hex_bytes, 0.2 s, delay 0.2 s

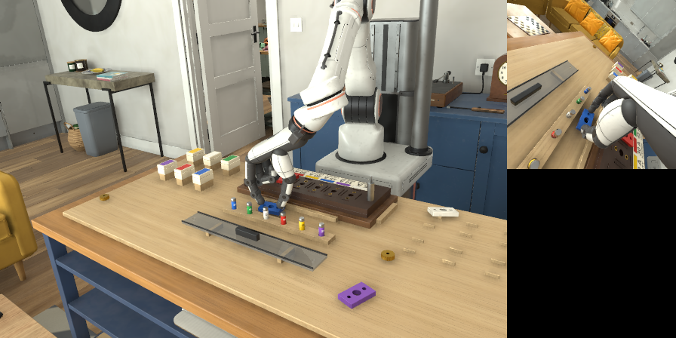R 8 473 969, 0 100 1, -86 0 51, 19, tips 22 39 175, 23 95 177, 9 64 90, -14 61 80, -31 60 73. Base. Camera 1358, -3 37 93, 100 7 0

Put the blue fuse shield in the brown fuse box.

7A57BD7117FF8036CAF92800800800800800800800800800800800800800800800800800800
